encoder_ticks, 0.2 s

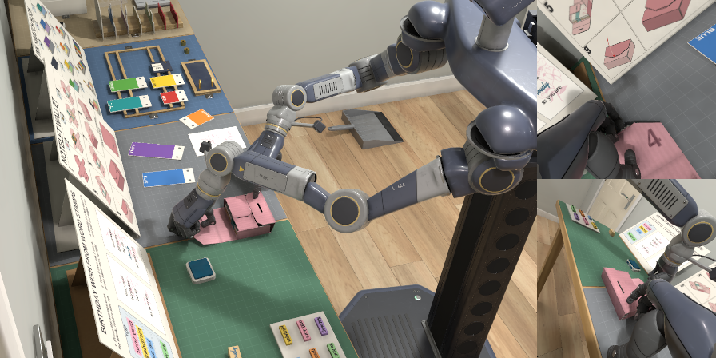R joints 73 47 -93 102 75 -50 -36, 466 -131 833, 16 22 -96, 56 78 27, 49, tips 15 3 124, 15 91 125, 6 43 75, -10 40 66, -21 39 60. L joints -13 64 -44 33 20 -72 48, 647 -26 803, -21 -3 -98, -97 -15 21, 19, tips 17 -23 107, 17 -70 107, 6 -43 74, -10 -40 66, -21 -39 60. Torso joints 545. Base. Camera 744 1200 2055, -16 -73 -66, -98 17 5
2880,2578,985,3206,2899,1485,1637,49,15,3,124,15,91,125,6,43,75,-10,40,66,-21,39,60,1897,2772,1549,2428,2276,1233,2590,19,17,-23,107,17,-70,107,6,-43,74,-10,-40,66,-21,-39,60,545,0,0,2048

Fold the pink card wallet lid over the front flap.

2874,2581,984,3200,2894,1481,1640,47,16,3,124,16,86,126,6,43,74,-10,40,66,-21,39,60,1915,2766,1524,2471,2290,1208,2605,19,17,-23,107,17,-70,107,6,-43,74,-10,-40,67,-21,-39,60,545,0,0,2048
